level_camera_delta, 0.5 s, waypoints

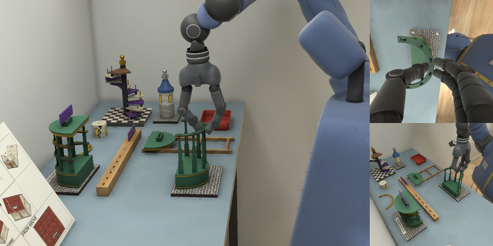R 28 573 1562, 5 100 -2, 99 -6 -14, 8, tips 0 -16 176, 15 14 178, -15 14 178. Base. Camera 1543, -1 34 94, 100 4 0

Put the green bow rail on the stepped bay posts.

R500518500500500500492t500510496i500492497m500492497
